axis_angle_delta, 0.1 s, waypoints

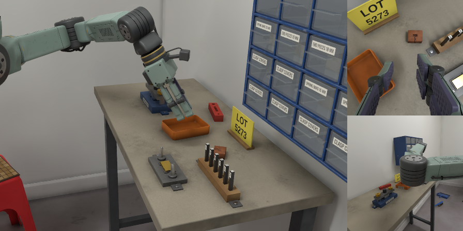R 643 -277 117, 36 -36 -86, -76 -65 -5, 37. Base. Camera 22 -990 508, 58 71 -40, 78 -62 3

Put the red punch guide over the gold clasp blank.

position: 1.2 0.6 0.0; rotation: -0.39 -0.23 0.89 5.6
base: 0.1 0.0 0.0
